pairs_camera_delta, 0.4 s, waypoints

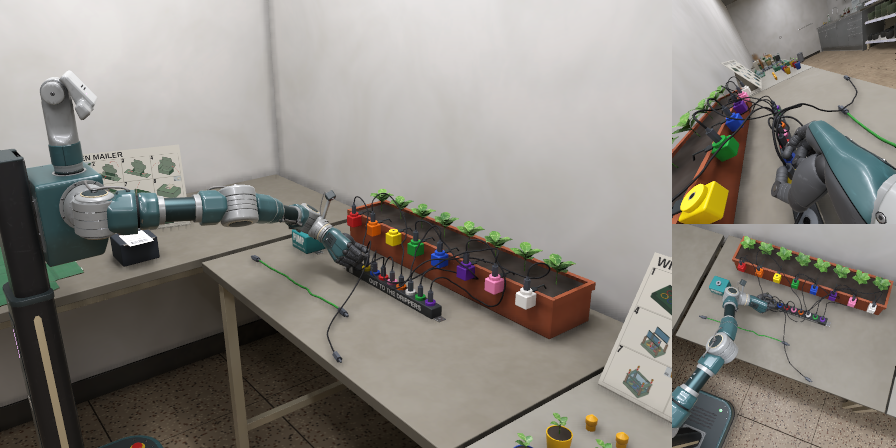R 96 92 1912, 87 43 23, 7 35 -93, 5, tips 18 32 106, 18 61 108, 6 43 74, -10 40 66, -21 39 60. Base. Camera 836, -4 -93 -35

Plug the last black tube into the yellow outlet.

position x=+0 y=+3 z=+1 grip=-4 thumb thumb_x=+0 thumb_y=+3 thumb_z=-1 index index_x=+0 index_y=-5 index_z=-1 middle middle_x=+0 middle_y=+0 middle_z=+0 ring ring_x=+0 ring_y=+0 ring_z=+0 little little_x=+1 little_y=+0 little_z=-1 | base forward=+0 left=+0 turn_left=+0.0
